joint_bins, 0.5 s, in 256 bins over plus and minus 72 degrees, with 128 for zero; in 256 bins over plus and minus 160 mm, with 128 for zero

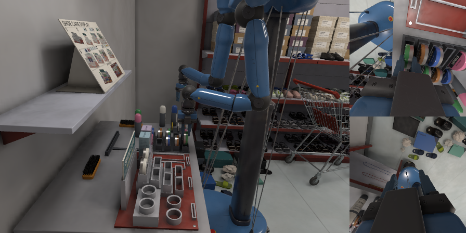R joints 52 -2 101 1 -99 0, 295 -484 927, 1 0 -100, -79 -62 -1, 59. L joints -20 -21 116 5 -93 110, 291 120 916, 0 -9 -100, 100 0 0, 21. Torso joints 836. Base. Camera 381 1239 1421, -2 -94 -35, -100 0 5

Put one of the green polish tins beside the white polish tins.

128 128 128 128 128 128 161 147 132 150 128 104 111 32 128 128 128 128
